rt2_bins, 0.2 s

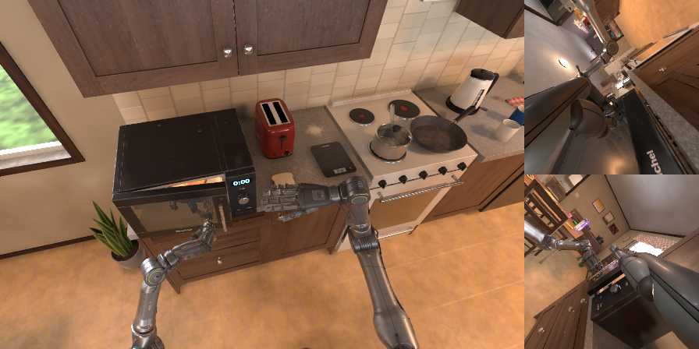R 617 -24 1101, 34 47 -81, 0 86 50, 33, tips 66 124 88, 32 171 115, 5 179 127, -21 173 115, -47 144 104. L 693 275 996, 88 -48 2, 48 88 -5, 0, tips 17 -54 145, 24 -63 150, 4 -59 148, -15 -61 145, -33 -64 130. Camera 118 207 1952, 62 -16 -77, -25 -97 0

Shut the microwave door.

0 128 128 128 128 128 128 181 128 128 128 128 128 128 128 128 128 128 128 128 128 128 128 134 127 128 125 129 132 255 127 142 132 128 121 131 127 124 129 128 128 128 128 128 128
